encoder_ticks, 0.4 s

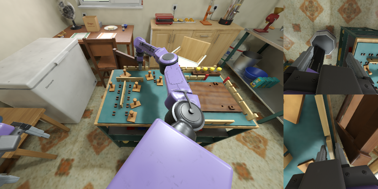R joints 96 58 71 39 -46 -102 -25, 547 -624 45, 0 -1 -100, 59 -81 0, 26. L joints 158 33 53 117 -10 -94 116, 370 110 251, 0 0 -100, 48 -88 0, 94. Torso joints 675. Base. Head -52 52. Camera 96 -60 565, 38 -49 -78, -79 -61 0
3145,2711,2857,2489,1523,891,1761,26,3847,2425,2645,3376,1938,973,3366,94,675,0,0,2048,1452,2635

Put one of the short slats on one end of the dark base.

3143,2710,2857,2487,1523,893,1759,0,3847,2425,2646,3375,1938,973,3366,94,675,0,0,2048,1453,2635
